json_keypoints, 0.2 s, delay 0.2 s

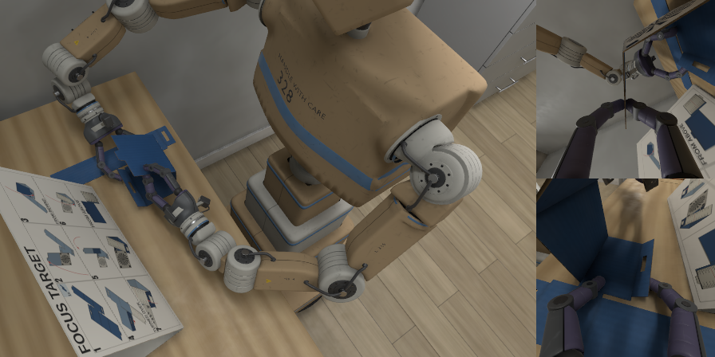R 430 -223 836, -15 80 -58, 98 21 4, 59, tips 0 -38 146, 0 38 147. L 415 -120 955, 17 -98 12, 53 -1 -85, 0, tips 0 6 145, 0 -7 146. Base. Camera 519 359 1764, -35 -35 -87, -82 56 11
{"right": {"points": [448.2, -318.3, 905.9, 391.5, -231.0, 834.3, 468.9, -214.0, 837.6], "thumb": [0.0, -38.3, 145.9], "index": [0.0, 37.7, 147.2]}, "left": {"points": [394.4, -2.2, 941.3, 420.6, -119.6, 946.8, 409.9, -119.5, 963.7], "thumb": [0.0, 6.2, 145.4], "index": [0.0, -6.7, 145.7]}, "base": [0.0, 0.0, 0.000]}

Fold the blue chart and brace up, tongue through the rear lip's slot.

{"right": {"points": [447.4, -319.1, 904.5, 391.3, -232.0, 832.1, 468.6, -215.1, 835.9], "thumb": [0.0, -39.1, 146.5], "index": [0.0, 36.4, 147.3]}, "left": {"points": [387.0, -8.9, 912.8, 430.0, -120.5, 898.8, 431.6, -120.6, 918.9], "thumb": [0.0, -3.5, 140.6], "index": [0.0, 7.3, 138.8]}, "base": [0.0, -0.1, 0.000]}
